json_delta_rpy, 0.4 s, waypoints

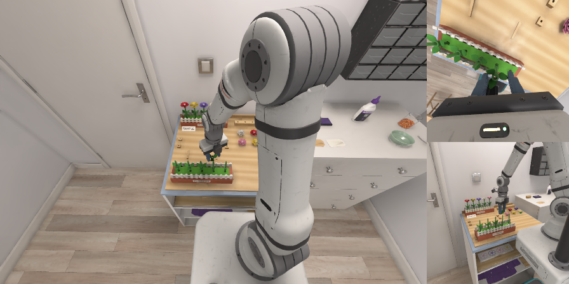R 407 165 186, 0 0 -100, 51 -86 0, 43. Base. Head 2 51. Camera 0 153 793, 63 2 -78, 3 -100 0

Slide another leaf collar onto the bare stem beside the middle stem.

{"arm": {"position": {"x": -8.0, "y": -4.9, "z": -20.5}, "rotation": {"roll": 0.5, "pitch": 0.0, "yaw": -0.5}, "grip": 0.37}, "base": {"forward": -0.1, "left": 0.0, "turn_left": 0.0}, "head": {"pan": -0.2, "tilt": -0.1}}
